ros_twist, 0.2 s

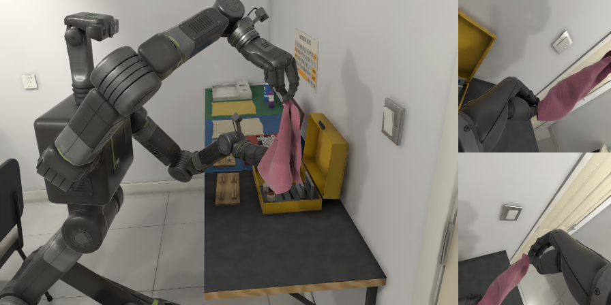R 547 -162 458, 21 2 -98, 74 -66 15, 0, tips 17 49 121, 24 55 124, 6 54 124, -10 43 56, -22 42 51. L 524 -67 211, 6 -99 -15, -100 -6 -1, 0, tips 13 -39 125, 23 -47 125, 2 -49 126, -10 -42 56, -22 -42 51. Base. Camera 460 -1028 713, -5 91 -41, 100 3 -5

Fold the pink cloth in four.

right_twist: {linear: {x: -0.006, y: -0.109, z: -0.063}, angular: {x: 0.33, y: -0.23, z: 0.15}}
right_gripper: {position: 0.000}
right_thumb: {thumb_x: 0.000, thumb_y: 0.000, thumb_z: 0.000}
right_index: {index_x: 0.000, index_y: 0.000, index_z: 0.000}
right_middle: {middle_x: 0.000, middle_y: 0.000, middle_z: 0.000}
right_ring: {ring_x: 0.000, ring_y: 0.000, ring_z: 0.000}
right_little: {little_x: 0.000, little_y: 0.000, little_z: 0.000}
left_twist: {linear: {x: 0.009, y: 0.077, z: 0.100}, angular: {x: 0.80, y: -0.01, z: -0.27}}
left_gripper: {position: 0.000}
left_thumb: {thumb_x: 0.000, thumb_y: 0.000, thumb_z: 0.000}
left_index: {index_x: 0.000, index_y: 0.000, index_z: 0.000}
left_middle: {middle_x: 0.000, middle_y: 0.000, middle_z: 0.000}
left_ring: {ring_x: 0.000, ring_y: 0.000, ring_z: 0.000}
left_little: {little_x: 0.000, little_y: 0.000, little_z: 0.000}
cmd_vel: {linear: {x: 0.000, y: 0.000}, angular: {z: 0.00}}
